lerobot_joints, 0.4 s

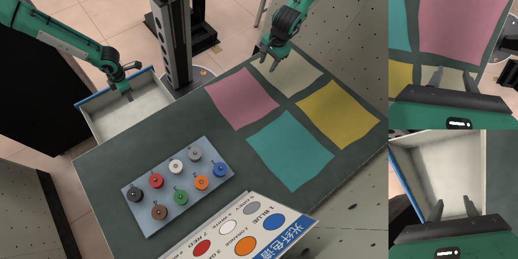R joints -20 102 -40 134 47 -42 -29, 237 -444 871, 0 0 -100, 100 0 0, 51. L joints 65 36 -85 111 68 -88 -15, 496 114 941, 0 0 -100, -100 -1 0, 50. Torso joints 746. Base. Camera 838 -474 1610, -36 22 -91, 56 83 -2
{"right_j1.pos": -19.8, "right_j2.pos": 101.6, "right_j3.pos": -39.8, "right_j4.pos": 133.9, "right_j5.pos": 47.3, "right_j6.pos": -42.0, "right_j7.pos": -28.6, "right_grip.pos": 46, "left_j1.pos": 65.4, "left_j2.pos": 35.6, "left_j3.pos": -84.7, "left_j4.pos": 111.1, "left_j5.pos": 67.9, "left_j6.pos": -88.5, "left_j7.pos": -14.7, "left_grip.pos": 45, "t1.pos": 745.7, "forward.pos": 0.0, "left.pos": 0.0, "turn_left.pos": 0.0}

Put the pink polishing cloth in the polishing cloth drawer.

{"right_j1.pos": -16.2, "right_j2.pos": 85.6, "right_j3.pos": -28.9, "right_j4.pos": 133.7, "right_j5.pos": 52.3, "right_j6.pos": -62.6, "right_j7.pos": -36.3, "right_grip.pos": 46, "left_j1.pos": 64.7, "left_j2.pos": 35.3, "left_j3.pos": -85.1, "left_j4.pos": 110.1, "left_j5.pos": 66.9, "left_j6.pos": -87.6, "left_j7.pos": -15.1, "left_grip.pos": 45, "t1.pos": 745.6, "forward.pos": 0.0, "left.pos": 0.1, "turn_left.pos": 0.0}
